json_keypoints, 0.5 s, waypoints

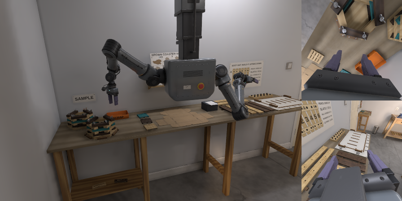R 258 -692 276, 36 -86 -36, -85 -46 25, 94. L 210 545 211, 0 1 -100, 78 63 0, 60. Base. Camera -1219 447 620, 95 -14 -28, -15 -99 -5
{"right": {"points": [214.8, -589.1, 319.7, 306.6, -665.9, 262.2, 209.6, -718.6, 290.7]}, "left": {"points": [209.8, 544.2, 331.3, 241.3, 570.0, 211.4, 178.5, 519.6, 211.1]}, "base": [0.0, 0.0, 0.000]}

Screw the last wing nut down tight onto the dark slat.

{"right": {"points": [214.4, -589.1, 319.7, 306.3, -665.9, 262.2, 209.3, -718.7, 290.7]}, "left": {"points": [215.0, 541.9, 332.3, 246.5, 567.4, 212.4, 183.7, 517.1, 212.2]}, "base": [-0.1, -0.1, 0.000]}
